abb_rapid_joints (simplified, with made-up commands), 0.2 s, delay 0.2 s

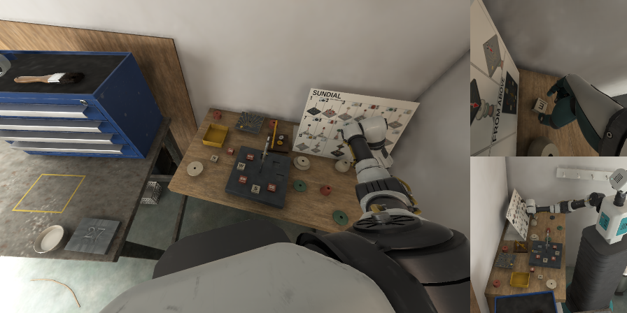R joints 19 47 54 12 -103 121, 272 -690 50, 0 0 -100, -85 -53 0, 27, tips 15 17 124, 15 76 126, 6 44 74, -10 40 66, -21 39 60. Torso joints 437. Base. Camera 61 -24 679, 55 -14 -82, -25 -97 0
MoveAbsJ [18.8,46.6,54.2,12.3,-103.1,121.0], v10, fine, tool0;
g_MoveTo 27.2;
Set_thumb [15.0,17.5,124.2];
Set_index [15.2,76.0,125.7];
Set_middle [5.9,43.5,73.6];
Set_ring [-9.6,40.2,65.7];
Set_little [-21.0,39.1,59.9];
Set_torso [437.1];
Set_base [0.0,0.0,0.0];

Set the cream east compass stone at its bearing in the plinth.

MoveAbsJ [20.0,44.5,49.4,10.1,-99.1,120.9], v100, fine, tool0;
g_MoveTo 27.1;
Set_thumb [15.1,17.6,124.2];
Set_index [15.4,76.3,125.7];
Set_middle [5.8,43.7,73.6];
Set_little [-21.5,39.6,59.4];
Set_base [0.0,-0.1,0.0];
